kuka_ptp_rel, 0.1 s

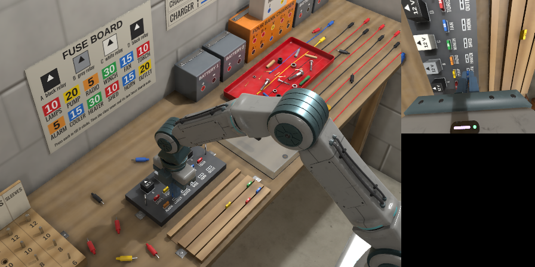R joints -4 40 -1 90 1 49 -79, 624 35 50, 0 0 -100, -99 14 0, 4. Torso joints 497. Base. Camera 123 705 1150, 37 -59 -72, -84 -54 1

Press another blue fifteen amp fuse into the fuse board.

GRIP(0.0)
